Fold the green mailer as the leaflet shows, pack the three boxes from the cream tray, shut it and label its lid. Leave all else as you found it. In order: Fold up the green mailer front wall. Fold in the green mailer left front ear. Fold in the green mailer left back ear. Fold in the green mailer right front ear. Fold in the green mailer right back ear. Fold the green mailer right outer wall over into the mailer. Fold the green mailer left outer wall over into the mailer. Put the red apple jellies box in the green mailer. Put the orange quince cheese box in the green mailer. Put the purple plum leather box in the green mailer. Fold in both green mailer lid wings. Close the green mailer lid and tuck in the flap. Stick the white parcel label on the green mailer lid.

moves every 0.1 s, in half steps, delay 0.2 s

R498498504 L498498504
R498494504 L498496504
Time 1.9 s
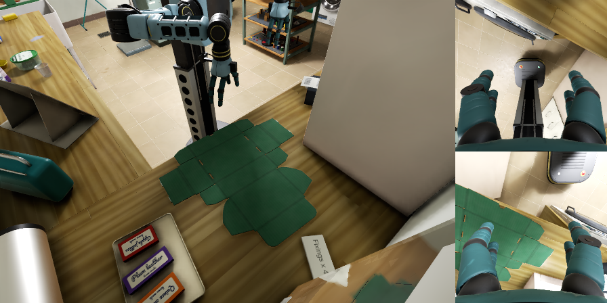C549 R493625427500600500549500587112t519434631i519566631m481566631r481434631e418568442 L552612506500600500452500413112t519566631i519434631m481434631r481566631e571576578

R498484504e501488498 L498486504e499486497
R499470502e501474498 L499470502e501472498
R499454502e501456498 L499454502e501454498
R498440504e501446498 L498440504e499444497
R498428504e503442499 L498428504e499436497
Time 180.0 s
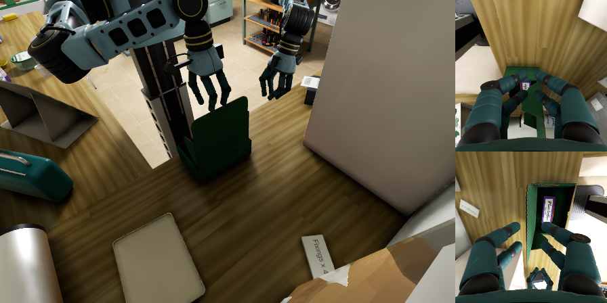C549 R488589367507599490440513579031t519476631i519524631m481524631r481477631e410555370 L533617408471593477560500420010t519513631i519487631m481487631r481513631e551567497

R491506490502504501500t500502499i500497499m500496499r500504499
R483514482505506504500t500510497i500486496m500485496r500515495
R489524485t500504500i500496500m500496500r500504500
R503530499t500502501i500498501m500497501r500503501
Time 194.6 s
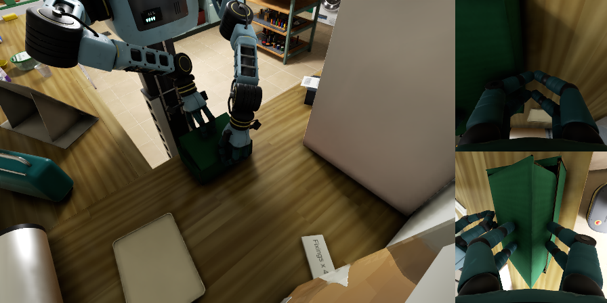C549 R475637390526590464446544572048t519467631i519532631m481532632r481467631e411546370 L496645363475595483559502420000t519510630i519497627m481494630r481507631e506573447

R494508509535500525500
R494516509534500527500t500501500i500498500m500498500
R496522509531500524500t500506500i500492499m500491499r500510499 Li500497502
R497524507525500519500t500508500i500489499m500489499r500512499
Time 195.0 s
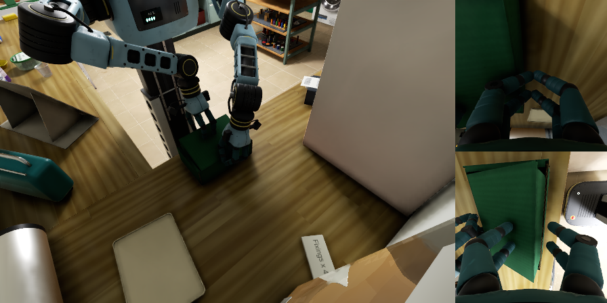C549 R474637391512598483441521578052t519465630i519533631m481534631r481464631e410544370 L497645363475595483560502420000t519510630i519497627m481494630r481507631e506573447

R498524506517500511500t500500501i500503501m500502501r500502500
R498516504m500506501
Rr500495501
Rt500497500r500497500 Lt500498500
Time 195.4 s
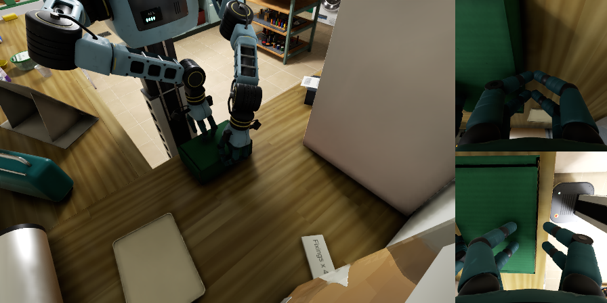C549 R474641392501600499440502580040t519470631i519526630m481527630r481470631e411548370 L496645363475595483560502420000t519510630i519496627m481494630r481507631e506573447

Rr500497500
Rt500497500r500497500 Li500497502
Rr500496500 Lt500498499
R500490500 L504488506
R497468497i500500499r500497500 L511462505
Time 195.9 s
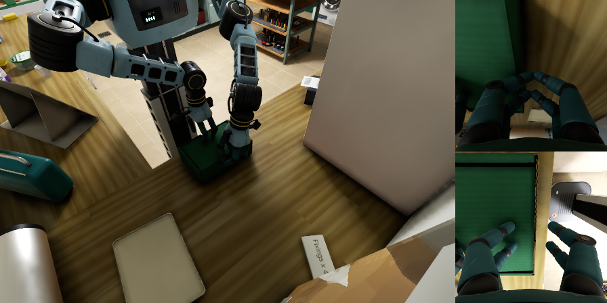C549 R473642393500600500440500580050t519467631i519534632m481533631r481468631e411549370 L496645363475595483559502420000t519510631i519497627m481494630r481507631e506573447

R495450491r500499500 L519442506i500498501
R489440485t500501500i500498500m500499500r500501500 L522432509497500501500t500497499i500502499m500506497r500494497
R483440467t500502500i500496500m500496500r500504500 L523440518495500502500i500501500m500504498r500496498
R476444443t500506499i500490499m500490498r500510499 L523454529490500504500t500502500i500497501m500499499r500501499
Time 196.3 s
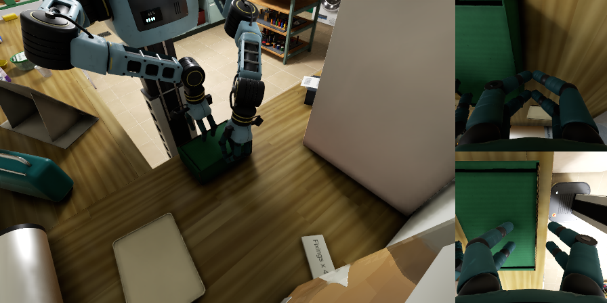C549 R473637391500600500440500580052t519465631i519534631m481533631r481465631e409547370 L498639363475595483560502420000t519509630i519494629m481494630r481507631e510572448

R472448415t500501500i500499500m500499500r500501500 L526468537485500505500t500508501i500490502m500491501r500508501
R467452396t500505499i500494499m500494499r500506499 L526476543483500506500t500507501i500491502m500492501r500507501
R463456388t500503501i500500501m500500501r500501501e443484496 L527480545483502506500t500508501i500490501m500490501r500509501
R464460386t500503500i500494499m500494499r500506499 L524482547483502506500t500504500i500495500m500495500r500505500
